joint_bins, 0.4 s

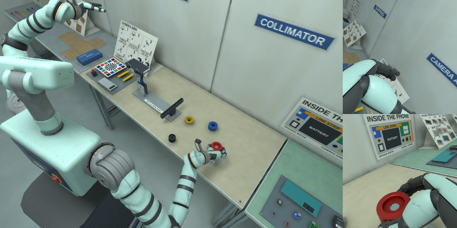R joints -10 46 6 115 13 -61 142, 457 -487 81, 81 17 -56, 20 -98 0, 55, tips 15 5 105, 18 73 105, 4 73 105. L joints 109 78 -55 108 -148 94 -61, 557 209 594, 77 -57 -27, -55 -82 16, 81, tips 13 10 103, 18 -89 104, 3 -89 105. Torso joints 252. Base. Camera -81 -520 955, 55 31 -78, 49 -87 0

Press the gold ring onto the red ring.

125 130 132 133 133 125 128 251 127 119 127 128 138 128 128 138 128 128 128 128 128 128 128 128 255 128 128 128 128 128 128 128 128 128 128 128 128 128
